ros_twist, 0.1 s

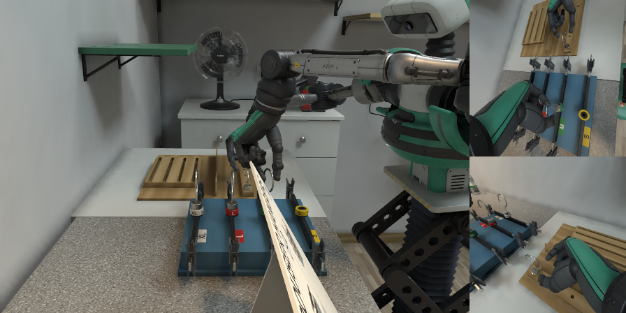R 479 -81 77, -13 56 -82, 97 22 0, 20, tips 15 22 124, 15 71 126, 7 43 74, -10 40 66, -22 39 59. L 450 191 151, -23 25 -94, -65 68 35, 11, tips 15 -28 124, 15 -64 125, 6 -44 74, -10 -40 66, -22 -39 60. Base. Camera 553 926 421, -4 -95 -30, -100 4 2

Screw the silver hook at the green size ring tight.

right_twist: {linear: {x: 0.000, y: 0.000, z: 0.000}, angular: {x: 0.00, y: 0.00, z: 0.00}}
right_gripper: {position: 0.020}
right_thumb: {thumb_x: 0.000, thumb_y: 0.000, thumb_z: 0.000}
right_index: {index_x: 0.000, index_y: 0.000, index_z: 0.000}
right_middle: {middle_x: 0.000, middle_y: 0.000, middle_z: 0.000}
right_ring: {ring_x: 0.000, ring_y: 0.000, ring_z: 0.000}
right_little: {little_x: 0.000, little_y: 0.000, little_z: 0.000}
left_twist: {linear: {x: -0.008, y: -0.002, z: -0.003}, angular: {x: 0.06, y: 0.01, z: -2.31}}
left_gripper: {position: 0.009}
left_thumb: {thumb_x: 0.000, thumb_y: 0.000, thumb_z: 0.000}
left_index: {index_x: 0.000, index_y: 0.017, index_z: 0.004}
left_middle: {middle_x: 0.000, middle_y: 0.000, middle_z: 0.000}
left_ring: {ring_x: 0.000, ring_y: 0.000, ring_z: 0.000}
left_little: {little_x: 0.000, little_y: 0.000, little_z: 0.000}
cmd_vel: {linear: {x: 0.000, y: 0.000}, angular: {z: 0.00}}
